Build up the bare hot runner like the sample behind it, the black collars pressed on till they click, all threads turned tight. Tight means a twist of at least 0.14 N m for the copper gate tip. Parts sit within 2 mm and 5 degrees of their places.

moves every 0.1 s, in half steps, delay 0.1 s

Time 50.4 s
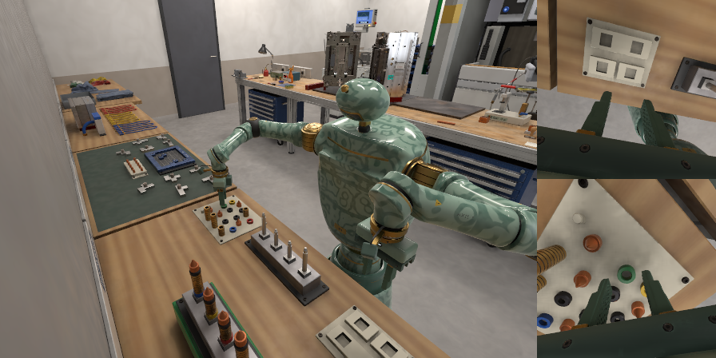C528 R448665507500600501501499600042e482602570 L557622358500600500443500582040e627585349

hold
hold
R503510499
R504522501
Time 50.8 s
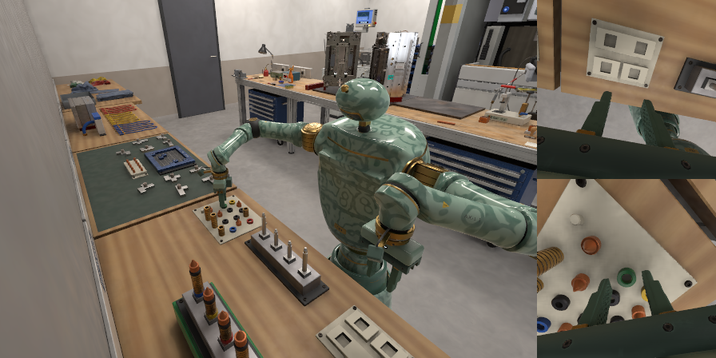C528 R447666507499600500500500600042e482602570 L558621357500600500443500582040e628585349

R502518501
R500508500
hold
hold
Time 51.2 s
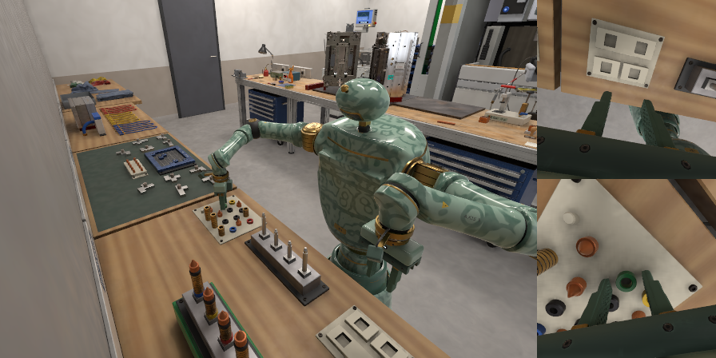C528 R448670507499600500500500600042e482603570 L558621357500600500443500582040e628585349

R502500501500500500460
R502500501500500500460
R502498501500500500464
R500498500
